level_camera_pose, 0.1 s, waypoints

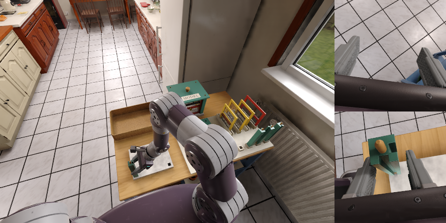R -171 757 280, -65 73 -20, -29 0 96, 50. L -473 645 -22, -61 73 31, 45 0 89, 94. Base. Camera 1676, 0 75 66, 100 0 0
R457689320435573480471500596050 L382661245439573531545500589094 B500500500

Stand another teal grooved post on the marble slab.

R460678321435574481471500596050 L382661245439573531546500589094
